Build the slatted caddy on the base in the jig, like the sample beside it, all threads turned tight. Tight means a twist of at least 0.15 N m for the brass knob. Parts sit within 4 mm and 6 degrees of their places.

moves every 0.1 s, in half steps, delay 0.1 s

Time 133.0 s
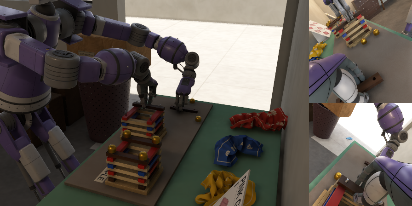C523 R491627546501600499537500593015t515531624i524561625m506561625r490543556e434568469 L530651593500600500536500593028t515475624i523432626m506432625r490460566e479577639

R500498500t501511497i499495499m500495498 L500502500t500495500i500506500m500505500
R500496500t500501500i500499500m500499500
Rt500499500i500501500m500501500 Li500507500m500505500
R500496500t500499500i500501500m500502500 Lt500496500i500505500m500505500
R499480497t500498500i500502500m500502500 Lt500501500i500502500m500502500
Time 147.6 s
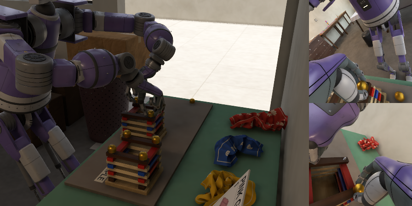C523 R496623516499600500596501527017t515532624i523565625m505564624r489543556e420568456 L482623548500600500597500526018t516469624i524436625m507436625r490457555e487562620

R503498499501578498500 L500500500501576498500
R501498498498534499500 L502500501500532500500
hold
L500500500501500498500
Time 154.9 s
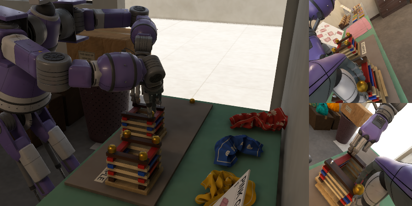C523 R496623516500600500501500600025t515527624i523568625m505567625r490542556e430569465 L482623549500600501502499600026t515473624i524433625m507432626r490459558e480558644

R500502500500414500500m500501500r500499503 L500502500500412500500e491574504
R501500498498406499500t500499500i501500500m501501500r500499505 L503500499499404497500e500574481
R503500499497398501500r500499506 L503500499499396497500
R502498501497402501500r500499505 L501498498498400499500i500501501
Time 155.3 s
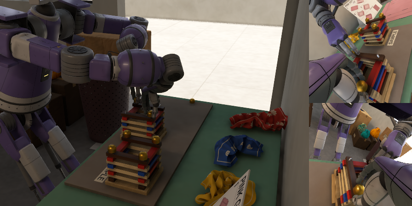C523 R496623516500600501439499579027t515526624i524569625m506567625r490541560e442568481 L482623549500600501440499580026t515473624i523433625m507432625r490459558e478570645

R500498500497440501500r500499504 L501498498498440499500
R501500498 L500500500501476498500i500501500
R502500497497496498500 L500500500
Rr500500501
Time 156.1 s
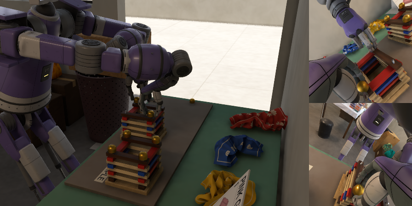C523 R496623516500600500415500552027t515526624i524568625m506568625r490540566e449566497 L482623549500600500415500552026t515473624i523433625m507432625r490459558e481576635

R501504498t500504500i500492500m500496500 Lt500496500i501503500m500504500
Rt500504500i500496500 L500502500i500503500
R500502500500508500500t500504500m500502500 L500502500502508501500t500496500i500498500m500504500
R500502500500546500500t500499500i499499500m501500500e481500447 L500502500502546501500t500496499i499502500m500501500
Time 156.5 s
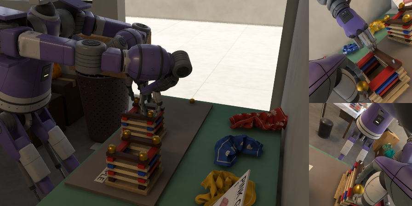C523 R496623516500600500415500553021t515529624i525564626m506566625r490540566e449566497 L482623549500600500415500553021t515471624i524434625m507435625r490460566e481576635

R499502497500584500500t501509498i498494499m500495499r500500499 L500502500500584500500t501487496i499507498m499506498r500500498
R499500497501598498500t501518494i498489497m499490497r500500497 L499500502499598502500t502478492i498512497m499510496r500500497e479462559
R498498499501598498500t503525490i498485495m499487495 L499500502499598502500t502475491i498513496m499512495e489452538
R498498499503594499500r500500497 L500500500499592502500t502477491i498513496r500500497
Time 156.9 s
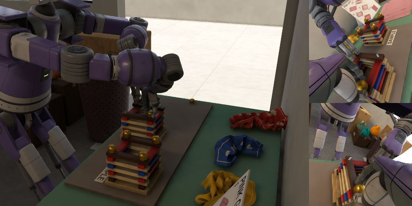C523 R496624516500600499466501594018t515532624i524564626m506565625r490540564e439568475 L482624549500600501467499594018t515468624i524434625m505436625r490460563e478568646

R500498500503590499500t503524491i497485495m500487495r500500497 L503500499499588502500t502477491i498514496m500512495r500500497
R500498500501588498500r500500497e439492434 L503500499500586500500
R500498500501588498500r500500497 L500498500500588500500r500500497
R501498498501592498500r500500497 L500498500500592500500
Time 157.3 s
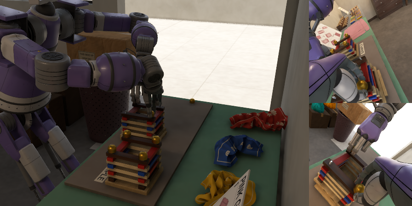C523 R496624516500600499530501596018t515532624i524564625m506565625r490540560e426567461 L482624549501600501529499596018t516468624i523435625m505437625r490460560e480565643

R499498497501590498500 L498498499499590502500
R499498497501584498500r500501498e475462476 L498498499499584502500r500499498
R500498500500578500500e483482485 L498498499500580500500
R500500500500578500500e489526496 L498498499501580498500
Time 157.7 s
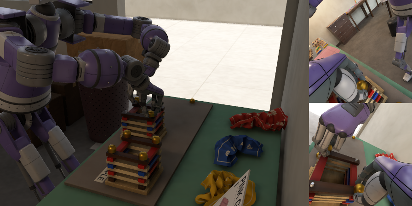C523 R496624516499600500576501566017t515532624i524564626m506565625r490541558e421562456 L482624549500600500575500566018t515468624i523435625m505436625r490459558e483568634

R500498500500586500500r500501499e495556504 L498498499501586498500t501477491r500499499
R501498498499596497500 L498498499500594500500e516492414
R503498499499606497500 L500498500500604500500e512482409
R503496499499594497500t502524491r499501499 L500498500501592498500
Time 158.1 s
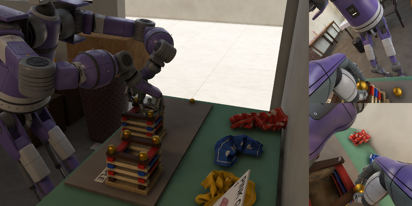C523 R495624516499600500600501506017t516531624i524564625m506564625r490542557e420570457 L482623548500600499600500506018t515468624i523435625m505437625r490458556e487568618

R503496499499552497500 L499498502501552498500
R501498498498516499500
hold
hold
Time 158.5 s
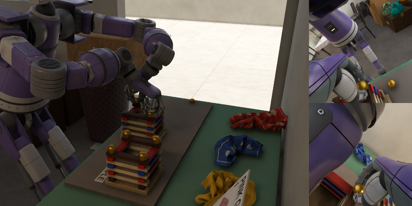C523 R496624516500600500596500473017t515531624i524563625m506564625r489543556e426573462 L482623548500600499596500473018t514469624i523436625m505437625r490458556e488567607

R501498498
Rt501515495i499491497m500493497 Lt501485495i499508497m500507497
R501496498t500503500i500499500m500499500 L499498502t500497500i500501500m500501500
R501496498500482500500t500499500i500501500m500501500 L499498502500482500500t500501500i500499500m500499500
R499498497502440501500t500499500i500502500m500502500 L501498503500440500500t500501500i500498500m500498500e499498548
R498500499501408503500t500499499i500502500m500503500 L501498503500408500500t500501500i500498500m500498500
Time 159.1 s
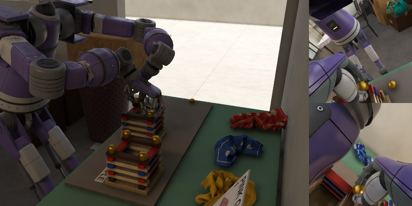C523 R496623516500600500599500483021t516528625i524564626m507565625r489543556e425572461 L482623548500600500599500483021t514471624i524434625m505435625r490458556e488567608

R498500499499402502500t500499500i500503500m500503500 L501498503500402500500t501501500i500497500m500498500
R498500499502404501500t500498500e486452480 L500500500500404500500t501502499i500498500e486500587
R499500497503410499500m500501500e501446491 L500500500500410500500i500499500
R502496497503418499500m500499500 L499500502498418499500r500500501
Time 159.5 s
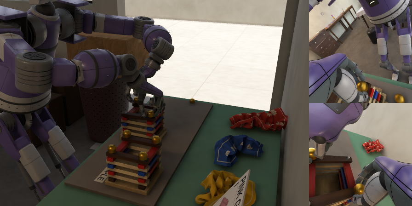C523 R495623516499600499586502551026t516527624i524568626m507568625r489543556e419566455 L482623549501600501586499551025t515473624i524432625m505433625r490458556e486567625

R504498498503420499500t499499500r500498504 L499500502498420499500t500501501r500501505
R503500499503414499500r500498505 L501500503497414501500t500501501m501499500e477484563
R502500501501410498500 L502500501499410502500r500501505
R502498501500410500500m500501500r500500503 L499500502500412500500r500501505
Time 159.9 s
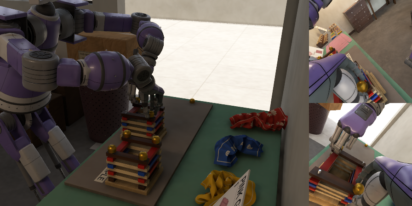C523 R496623516500600500540500591027t515526624i524568626m507567625r489541560e423566458 L482623549501600501540499592027t515474624i524432625m506433625r490459561e482565640

R502500501500414500500 L496500500500416500500
R502500501500414500500r501500503e559500565 L496500500500416500500e485530521
R500500500498410499500r501499503 L498500499500412500500e487564506
R503500499498404499500r500499503 L502500501498402499500
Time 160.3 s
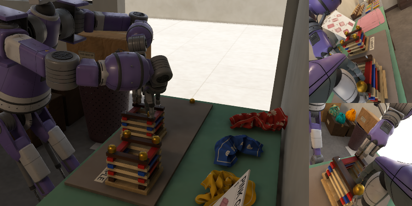C523 R496623516500600501478499598027t515526624i524568626m507568625r490541563e434569470 L481623549500600502479498598028t515474624i524432625m506432625r490460565e478565646

R502500501497396501500r500500502 L503498499498394499500
R502500501497394501500 L502498497498392499500
R500498500497426501500r500500501 L501498498499422497500
R501498498497468501500
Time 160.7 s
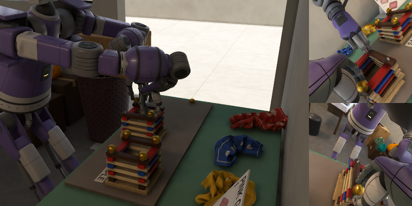C523 R496623516500600501418499558027t515526624i524568626m507568625r490540565e447567492 L481623549499600499419500559028t515474624i524432625m506432625r490460565e479576639

R500500496
L500502500502500501500r500500501
hold
hold
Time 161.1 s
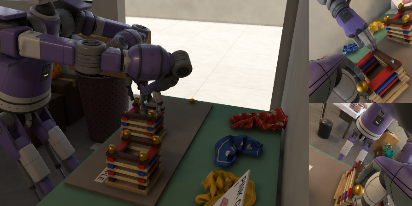C523 R496623516500600500415499552027t515526624i524568626m507568625r490540566e449566497 L482623549500600500415500553028t515474624i524432625m506432625r490460566e480578636

hold
R500502500t500504500i500494500m500495500 L500502500t500496500i500505500m500504500
R500504500t500505500 Lt500495500m500505500
Ri500494500m500495500 L500502500t500495500i500505500m500505500
R500502500498508499500t500504500i500499499m500500499 L500502500500508500500t500496500i500500499m500501500
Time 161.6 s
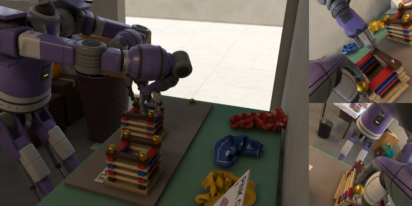C523 R496623516500600500415500552021t515529624i524564626m507565626r490540566e449567497 L482623549500600500415500553022t515471624i524434626m506435626r490460566e480578636

R501502498499546497500t501508498i499493498m499495498r500500499e482500440 L500502500500546500500t501492497i499506498m500504498r500500499
R501502498501584498500t502518494i498489496m499490496r500500497 L499502502502584501500t502482494i498511497m499509496r500500497
R499500497502600501500t503523491i497485495m499487495 L499502502500600500500t503474490i498515496m499513494
R499500497502596501500t503524491i497484495m500487495r500500497e439510399 L500500500499596502500t502476491r500500497e490454536
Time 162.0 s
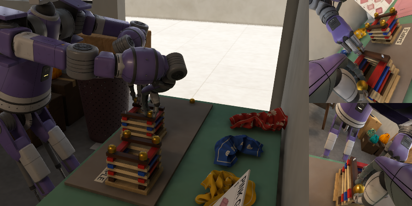C523 R496624516500600499443501582018t514531624i525564626m506565625r490540564e445567486 L482624549500600501443499582018t516468624i524435625m506436625r490460564e478575642

R499498497501594498500r500500497 L502500501499592502500i498515495m500512495r500500497
R498498499501592498500 L502500501499590502500t502477491
R498500499501590498500r500500497 L500500500500588500500r500500497
R501500498501592498500t504524491r500501497e442484442 L500500500500590500500r500500497
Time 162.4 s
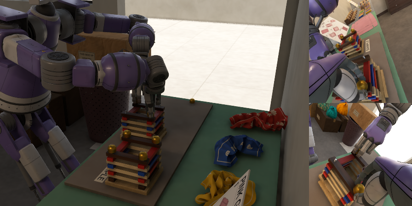C523 R496624516500600499506501600017t514531624i525563626m507564625r490540561e432569467 L482624549500600501507499600017t516468624i524435625m505436625r490460561e478568646

R499500497500594500500 L500498500499594502500
R499500497500588500500 L500498500499588502500t501477491r500499497
R498500499501582498500t505524491r500501498 L500498500500582500500
R498500499501578498500e483486485 L498498499500578500500
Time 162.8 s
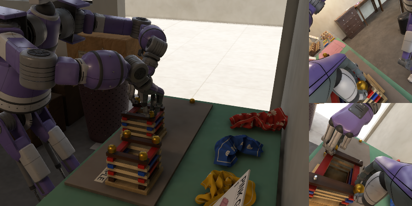C523 R496624516499600499566501575017t514531624i525563626m507564625r490541558e422564457 L482624549500600500566500575017t515468624i524436625m505436625r490459557e482569637

R499500502500580500500e490526497 L498498499500580500500r500499499e520498431
R499500502500588500500r500501499e497554505 L500498500500588500500
R500500500499596497500 L500498500501594498500e516488414
R502498501498604499500 L499498497499602497500e512484409
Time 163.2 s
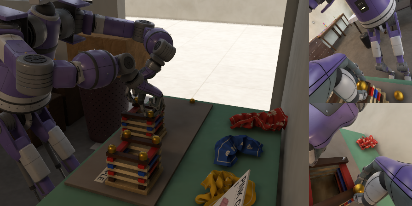C523 R495624516499600501597501523017t514531624i525563626m507564625r490542556e419568456 L482624549499600500597501522017t514468624i524436625m505437625r490458556e486570622

R502498501498590499500 L500498500500588500500
R503498499499546497500 L500498500500546500500
R500498500500514500500
R500498500
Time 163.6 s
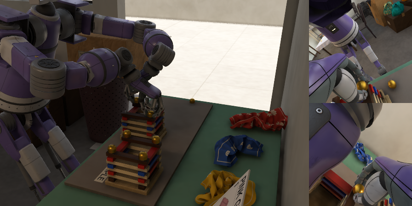C523 R496624516500600500596500473017t515531624i525563626m507563625r490543556e426572462 L482624548500600499596500473017t514469624i524436625m505437625r490458556e488568608

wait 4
L499498502
hold
hold
Rt502514496i498492498m499494498 L499496502t501486496i499508498m500506498
R500496500500492500500t500501500i500499500m500499500 L499494502500492500500t500499500i500501500m500501500
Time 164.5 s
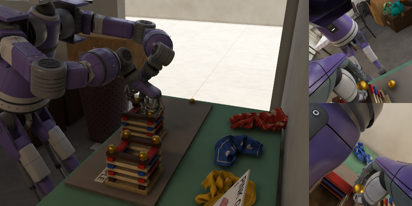C523 R496624516500600500596500473017t515531624i525563626m507563625r490543556e426572462 L482624548500600499596500473017t514469624i524436625m505437625r490458556e488568608

R498496499500454500500t500499500i500501500m500501500 L499496502500456500500t500501500i500499500m500499500e500496535
R498498499500416500500t500499500i500501500m501502500 L499498502500416500500t500501500i500498500m500498500
R498500499500402500500t499499499i500502499 L502498501500400500500t501501499i500498499m500498499
R498502499500404500500t500498500i500502500m500503500e478472478 L502498501500404500500t501502500i500497500m500498500e487500585
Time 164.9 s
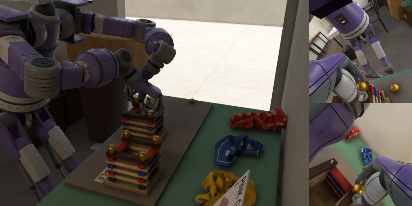C523 R496623516499600500600501504021t515528625i525565626m506565625r490543556e422570458 L482623549500600500600500504022t514471624i524434626m505435625r490458556e487568615

R499500497502412501500t500497500i500503500m500504500 L502500501500412500500m500498500
R501498498502416501500i500502500m500504499 L499500502500416500500i500499500m500499500
R501500498502416501500m500501500 L499500502497416501500t500501500r500501502
R502500501501414498500m500498500 L500500500497416501500t500501500r500501505e477484566
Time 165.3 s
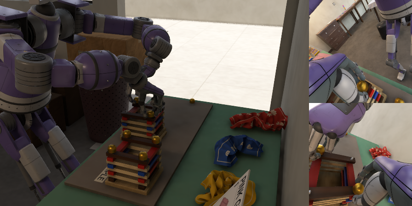C523 R496623516499600499576501565028t515526624i525568626m507569625r490543556e420566455 L482623549501600501576499565026t515473624i524432625m505432625r490458556e484568632

R502500501501412498500m500498500r500499502 L499500502500412500500m501500500r500502506
R500500500500410500500i499500500r500499503 L499500502500412500500r500501506
R500500500500410500500r500499505 L497500501500412500500r500501505
R502500501500412500500r500499505 L497500501499414502500e484524523
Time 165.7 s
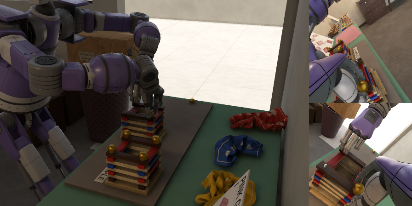C523 R496623516500600500522500598028t515525624i525569626m507568625r490542557e427570462 L482623549501600501521499598027t514474624i524432625m506432625r490460562e479565644

R500500500499410502500r500499503 L498500499500412500500r500500502e485560510
R500500500497406501500e568478589 L500500500500404500500
R503500499498400499500 L501498498498396499500e505552464
R503500499498392499500 L502498497499390497500
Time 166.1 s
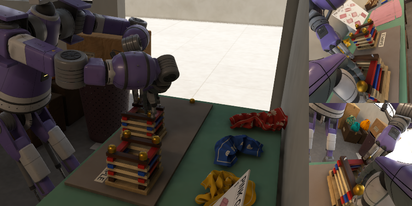C523 R496623516500600500447500585028t515525624i524569626m507568625r490541562e444568485 L481623549499600501448499585027t514474624i524432625m506432625r490460566e477575644

R500500500497420501500 L501500498499418497500
R501498498497464501500r500500501 L501498498499462497500
Rr500500502 L500500500
Rr500500503
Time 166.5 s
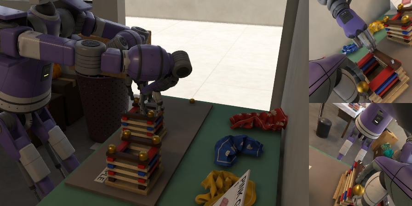C523 R496623516500600501415499553028t515525624i524569626m507568625r490541562e449567497 L482623549500600499415500552027t514474624i524432625m506432625r490460566e479581636

L500502500502500501500
hold
hold
R501502498
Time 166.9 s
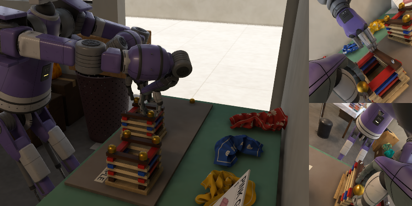C523 R496623516500600500415500553028t515525624i524569626m507568625r490541565e449566497 L482623549500600500415500552027t514474624i524432625m506432625r490460566e479581635

Rm499500501
R500502500500498500500
hold
hold
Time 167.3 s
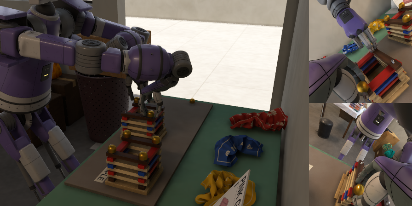C523 R496623516500600500415500552028t515525624i524569626m506568626r490541565e449567497 L482623549500600500415500552027t514474624i524432625m506432625r490460566e479581635

Rt500503500i499495500m500495500r500500501 L500502500t501498500i499503500m500503500
R500502500t500505500i499493499m500494499 Lt501496500i499504500m500504500
Rt500505500i500493499m500498499 L500502500i500504500m500504500
R500502500500508500500t500505500i500499500 L502502501500508500500t500496500i500499500m500502500
R501502498498546499500t500500499i500499500m500498499 L502502501500546500500t500496499i500502499m500502499
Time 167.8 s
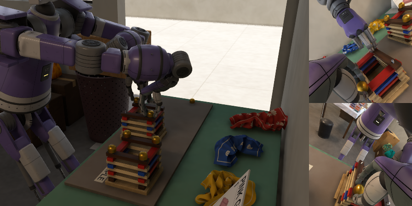C523 R496623516500600500415500552021t515529624i524565626m506566626r490541566e449567497 L482623549500600500415500552022t515471624i524435625m506435625r490460566e479581635

R501502498498586499500t501509497i499494498m500493498r500500499e458508396 L502502501502586501500t501486496i499507498m499507497r500499498e484460565
R499500497501604498500t502519494i498488496m500488496r500500497 L500500500500604500500t502478492i498512497m499510496r500500497
R499498497503606499500t503525491i497485495m500485494 L500500500499606502500t502476491i498513497m499511496e495444536
R499496497503600499500r500500497 L500498500499598502500i498513496r500500497e507434511
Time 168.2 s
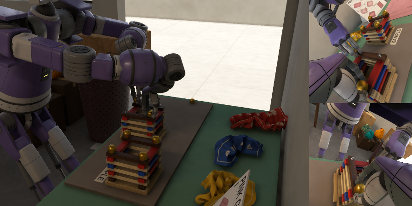C523 R496624516500600498451501587018t515531624i524564625m506565625r490541565e442569480 L482624549500600502452499588018t515469624i524435625m506436624r490459564e477575645

R501498498503592499500r500500497 L502498501497588501500t503477491m500512495r500500497
R501498498501588498500 L502498501500586500500i498514495
R501498498501590498500r500500497e443482443 L500498500500588500500t502477491r500500497
R501498498501592498500i498485495r500501497 L500498500499590502500
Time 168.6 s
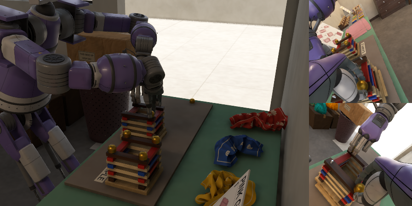C523 R496624516499600499527501596017t516532624i524564625m506565625r490541561e425568460 L482624549501600501527499596017t515468623i524435625m505437624r490460560e480567642

R499498497501588498500 L500498500499588502500e523508442
R499498497501584498500t502523491r500501497 L498498499500586500500r500499498
R498498499500580500500e482502487 L498498499501582498500
R500498500500584500500e488548500 L498498499501584498500
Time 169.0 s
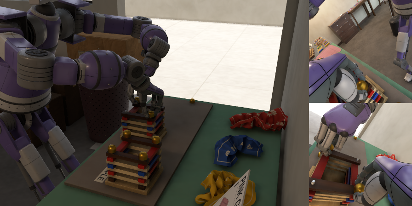C523 R496624516499600499574501567017t516532624i525563625m507565625r490542558e420563456 L482624549500600500574500567017t515468624i524436625m505437624r490459558e484568633

R503498499499590497500e500562512 L500498500500590500500i498513496m501511496r500499499
R503498499499598497500r500501499 L500498500500596500500
R503498499499606497500 L497498501501604498500e509492410
R503496499499578497500 L500498500501576498500
